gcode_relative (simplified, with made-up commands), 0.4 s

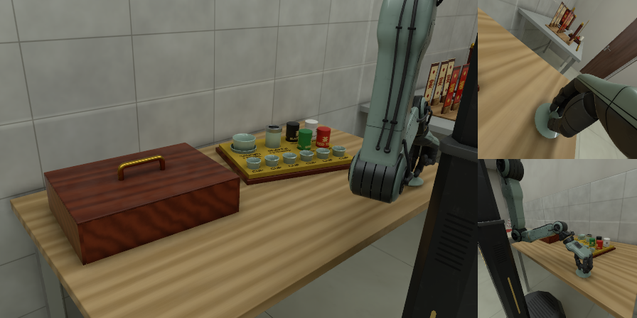R 179 -410 36, 0 -5 -100, -2 -100 5, 15, tips 20 34 149, 31 69 150, 9 67 151, -14 48 80. Base. Camera -281 771 555, 66 -64 -40, -69 -73 3

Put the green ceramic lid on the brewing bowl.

G91 G1 X5.4 Y2.7 Z14.1 A0.0 B0.0 C0.0 S0.0
M100 (thumb) 1.1 9.4 -2.9
M100 (index) -0.9 -4.8 -1.6
M100 (middle) 0.0 -4.4 -2.0
M100 (ring) 0.0 0.1 -5.5
